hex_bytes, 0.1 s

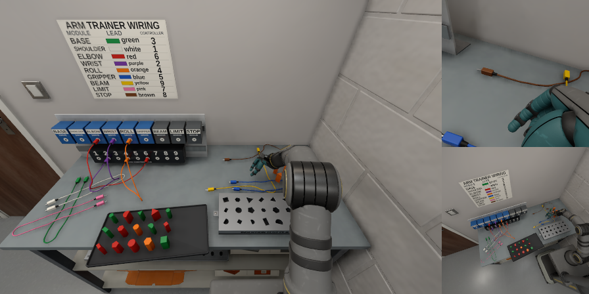R 142 589 542, -54 83 -14, 6 20 98, 13, tips 13 21 104, 13 58 105, 6 36 63. Base. Camera 667, 0 63 77, 100 0 0

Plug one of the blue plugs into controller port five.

81181E84E80A89C79CD58800800800800800800800800800800800800
